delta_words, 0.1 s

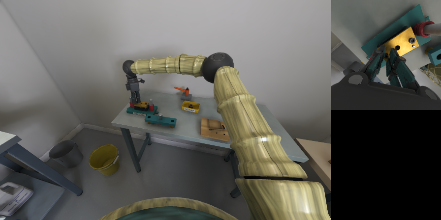R -211 441 677, 0 100 0, 44 0 -90, 14. Camera 1384, 0 62 79, 100 0 0

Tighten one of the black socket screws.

R left 1 near 2 ccw 26
